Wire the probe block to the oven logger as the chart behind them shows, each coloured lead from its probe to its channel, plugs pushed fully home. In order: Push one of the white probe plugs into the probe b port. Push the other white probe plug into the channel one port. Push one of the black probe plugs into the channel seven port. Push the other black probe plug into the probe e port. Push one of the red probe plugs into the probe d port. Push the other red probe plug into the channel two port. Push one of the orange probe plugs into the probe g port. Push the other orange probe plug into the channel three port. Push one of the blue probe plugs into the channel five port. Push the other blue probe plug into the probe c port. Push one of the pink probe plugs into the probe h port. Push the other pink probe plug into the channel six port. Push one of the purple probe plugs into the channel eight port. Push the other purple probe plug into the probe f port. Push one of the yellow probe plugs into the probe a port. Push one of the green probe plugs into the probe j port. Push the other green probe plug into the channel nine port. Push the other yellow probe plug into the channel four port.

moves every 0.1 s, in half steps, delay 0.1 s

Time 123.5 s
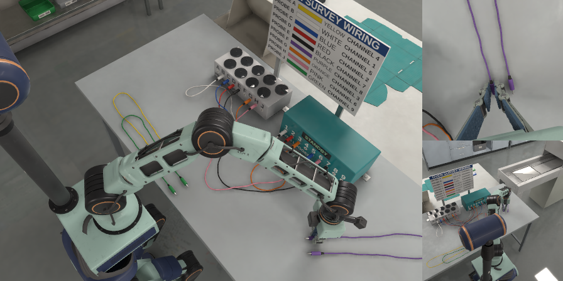C556 R576779346500600500503500400010e499675371

hold
hold
R500476500
R500450502500494500500
R501438514500464500500
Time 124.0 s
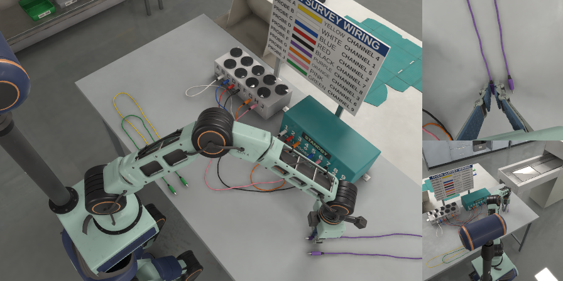C556 R576776346500600500503500400010e497673371

R504446526500432500500
R506466532500416500500
R504484534500408502500
R505494536500406502500
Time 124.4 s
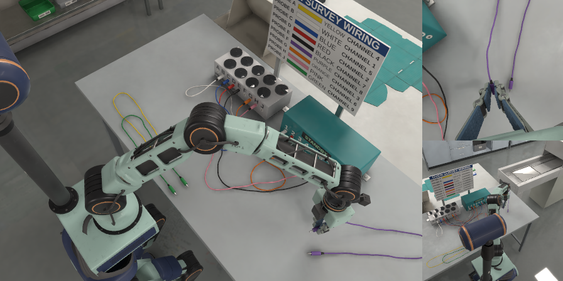C556 R576766352500600500553500415010e495669370

R505498536500404500500e497492486
R505500536500404500500
R505500536500406500500
R505500536502406500500
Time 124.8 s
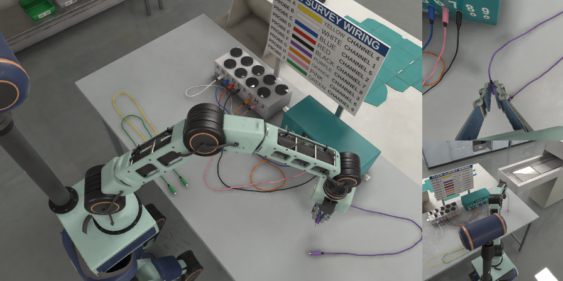C556 R577766360500600500596500472010e494668368

R505498536502406500500
R504498534500406500500
R505500536498404500500
R505500536500404500500
